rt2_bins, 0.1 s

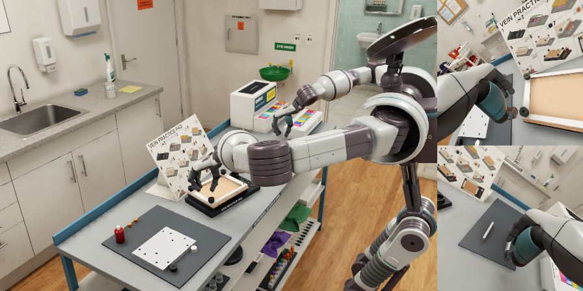R 598 -280 163, 0 1 -100, 100 -5 0, 24, tips 21 35 153, 30 80 155, 6 80 154. L 677 345 146, 1 0 -100, -96 -27 -1, 35, tips 21 -30 153, 34 -86 155, 9 -86 154. Base. Camera -115 1494 1023, 48 -76 -44, -85 -52 -3

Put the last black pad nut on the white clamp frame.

0 128 128 128 128 128 128 202 128 128 128 128 128 128 128 128 128 124 145 128 128 128 142 180 128 128 128 128 128 128 128 128 128 128 128 128
